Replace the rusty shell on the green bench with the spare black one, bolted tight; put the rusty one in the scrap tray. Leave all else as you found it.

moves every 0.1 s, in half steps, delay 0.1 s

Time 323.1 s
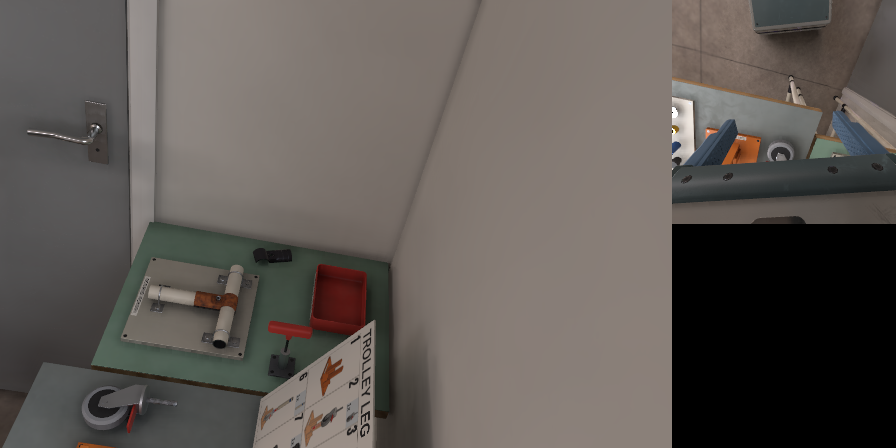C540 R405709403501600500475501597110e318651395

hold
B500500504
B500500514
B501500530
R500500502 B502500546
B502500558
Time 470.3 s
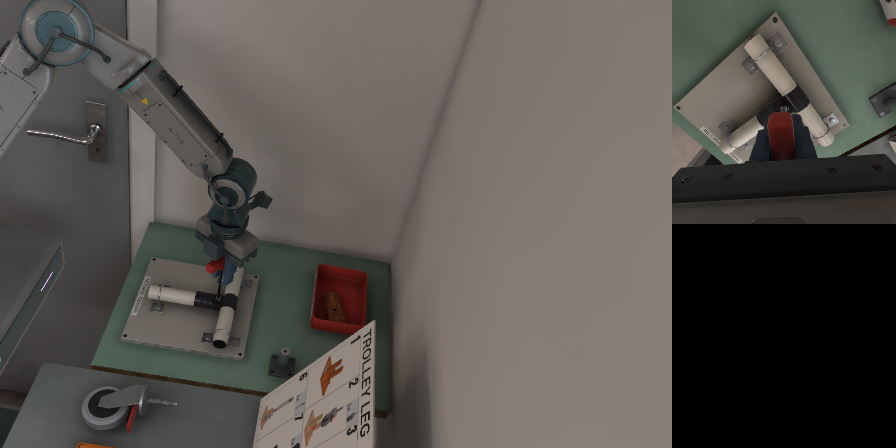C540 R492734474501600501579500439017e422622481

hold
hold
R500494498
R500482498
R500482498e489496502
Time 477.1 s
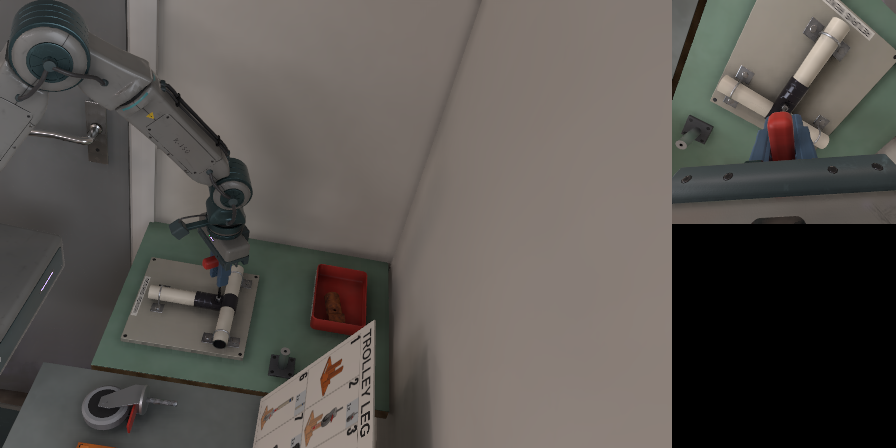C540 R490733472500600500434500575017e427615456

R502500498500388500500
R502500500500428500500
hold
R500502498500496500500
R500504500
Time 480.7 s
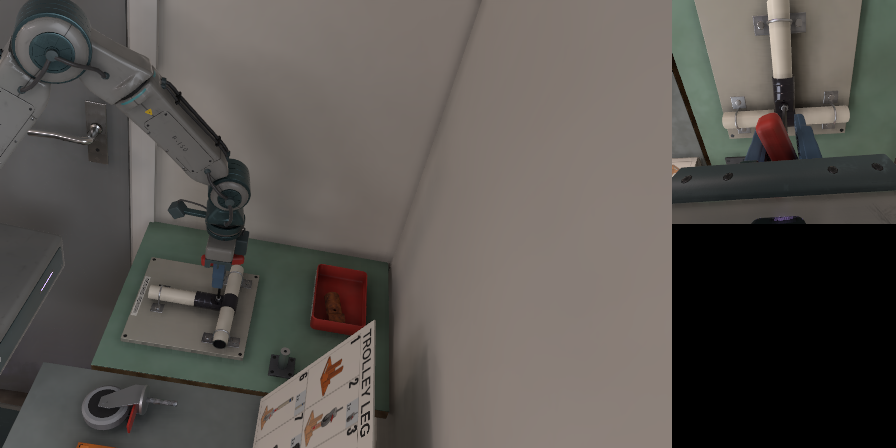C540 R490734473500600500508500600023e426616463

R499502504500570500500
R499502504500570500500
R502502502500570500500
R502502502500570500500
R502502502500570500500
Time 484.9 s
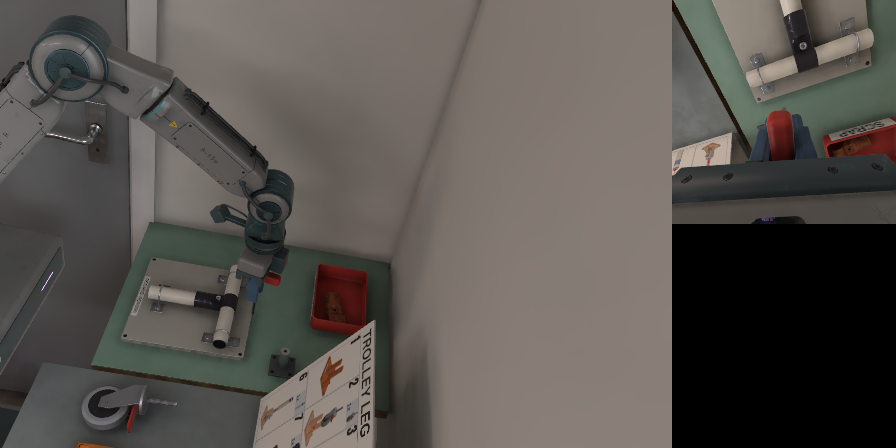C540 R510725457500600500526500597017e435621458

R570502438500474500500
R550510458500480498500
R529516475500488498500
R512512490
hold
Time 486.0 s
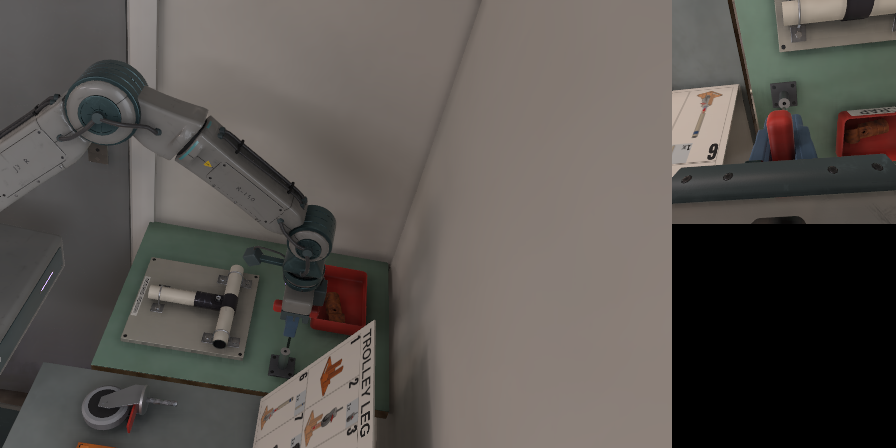C540 R525728443500600500506500600017e447630451

R498512500500498500500
R500508500500494500500
R500504500500492500500
R500500500500504500500
R498500500500514500500
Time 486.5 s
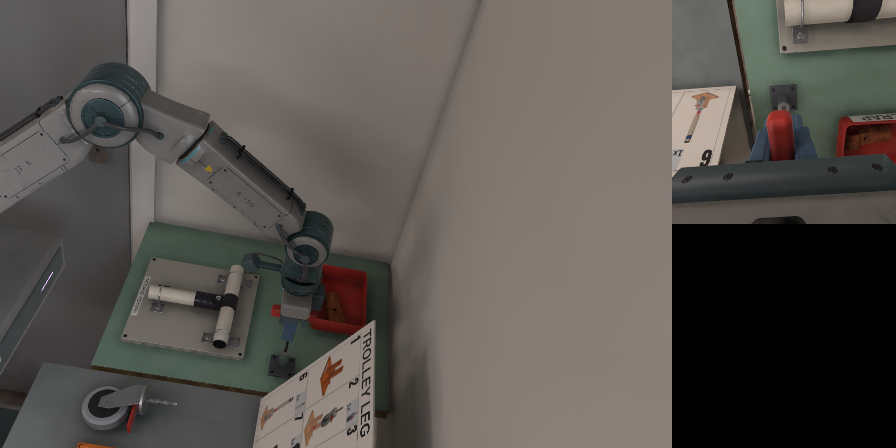C540 R525731444500600500503500600017e448631451

R498500500500504500500
R498500500500488500500
R500500500500496500500
R500500498500512500500
R500500498500504500500
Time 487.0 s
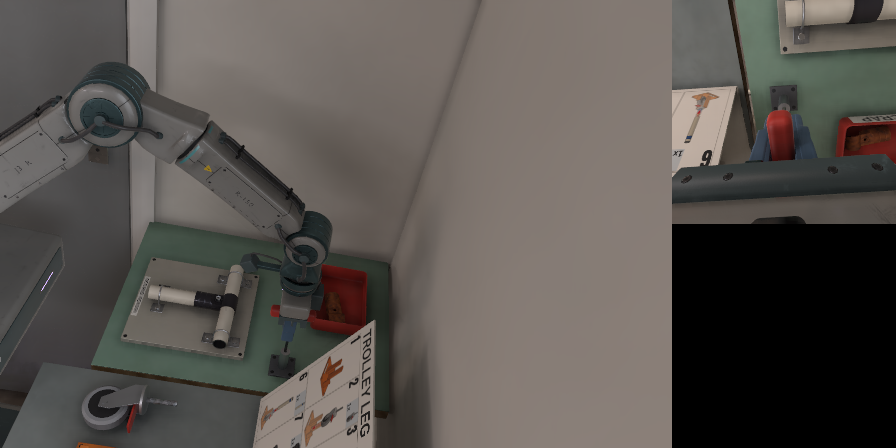C540 R525731443500600500504500600017e448631451

R500500498500488500500
R500502500500492500500
R500502500500504500500
R500502500
hold
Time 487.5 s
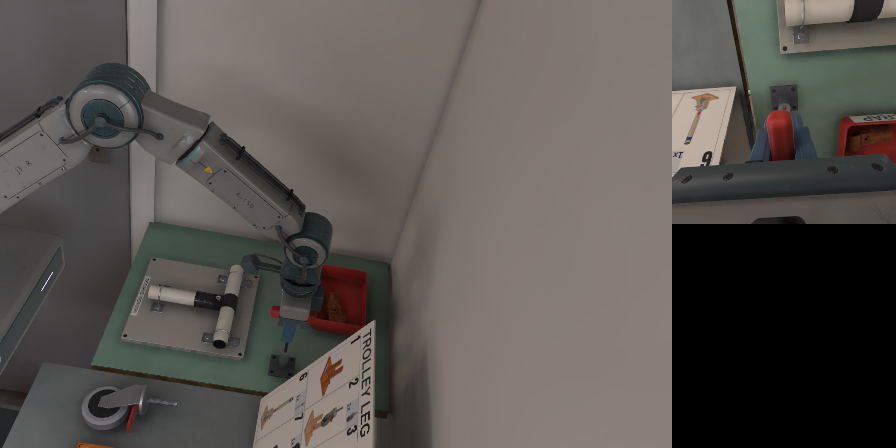C540 R525732443500600500505500600017e448631451

R500500500
hold
R500504500
R500522500
R500542500
R498550500
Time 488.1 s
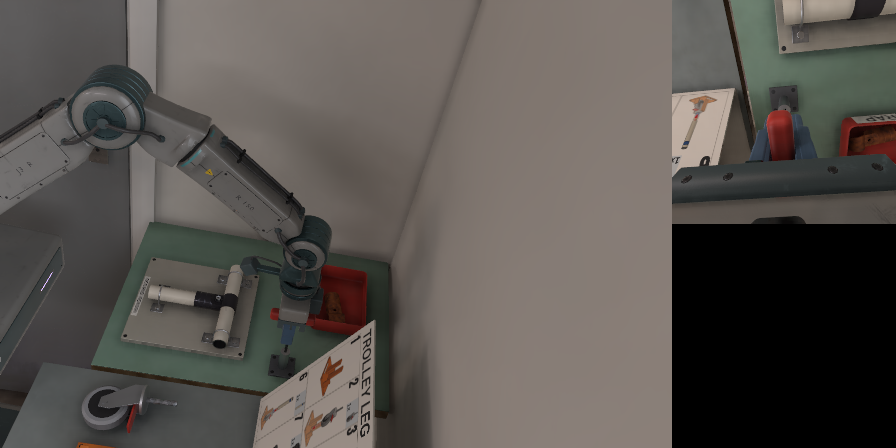C540 R525735443500600500506500600017e449632451

R498544500
R498526500
hold
hold
hold
R500498500500502502519
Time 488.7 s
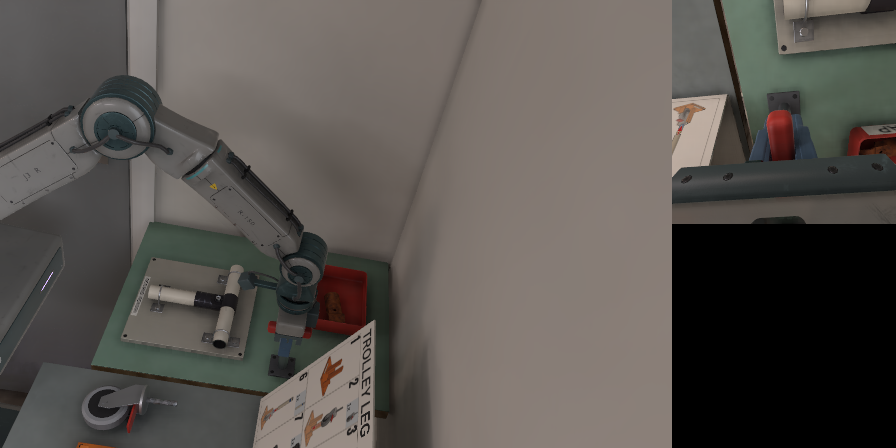C540 R525743443500600500506500600017e452635451

hold
R498500500500500500500
hold
R500486500
R502464500
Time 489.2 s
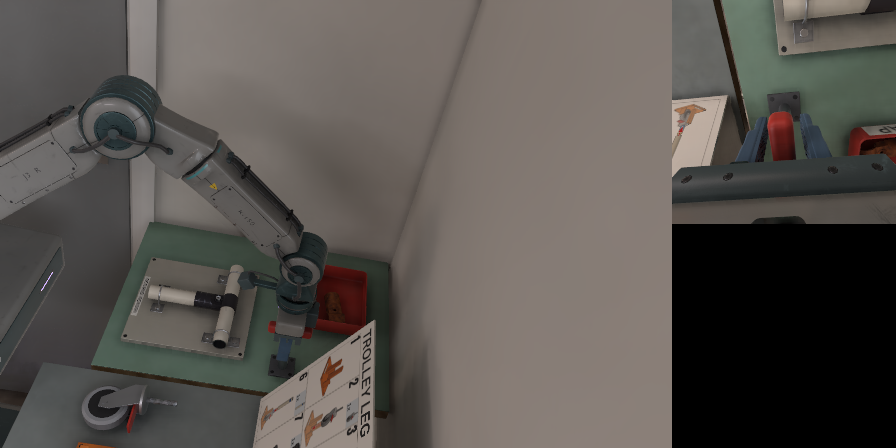C540 R525742443500600500506500600036e451635451

R502436500
R500412500
R490404510500500500540
R471414527500500500540
R449434546500500502536e441452524
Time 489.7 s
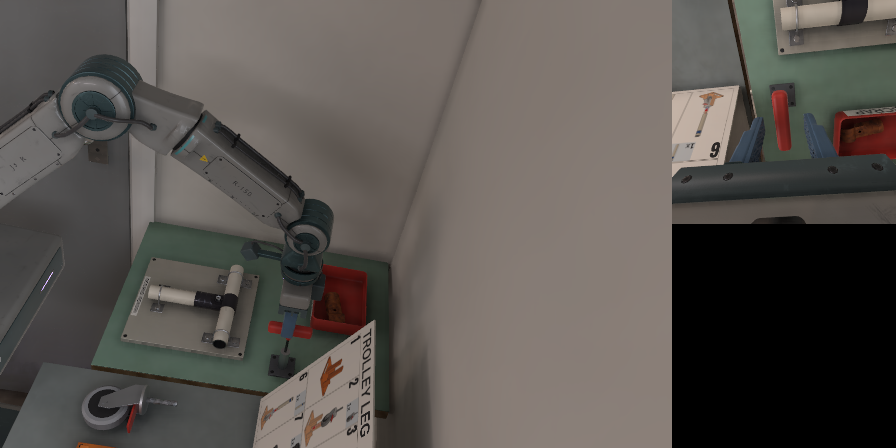C540 R523723445500600500506500600059e445628451

R435448557
R427458564
R428462562500500500500
R439466554
R454474540
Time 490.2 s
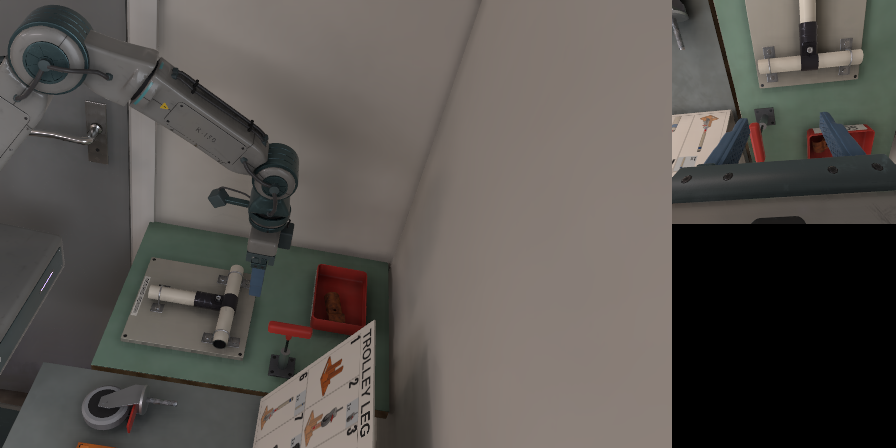C540 R506711460500600500506500600080e429616456

R473486524
R488494510
hold
hold
hold
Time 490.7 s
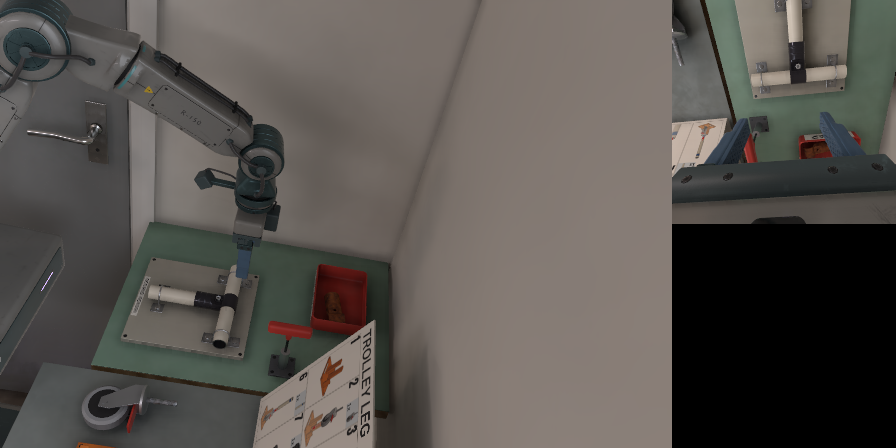C540 R501708464500600500506500600080e422612456

hold
hold
hold
hold
hold
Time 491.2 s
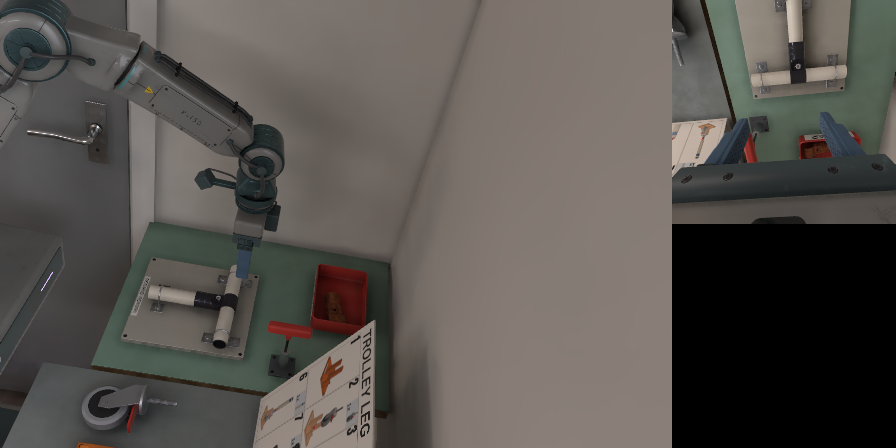C540 R501708464500600500506500600080e422612456

done
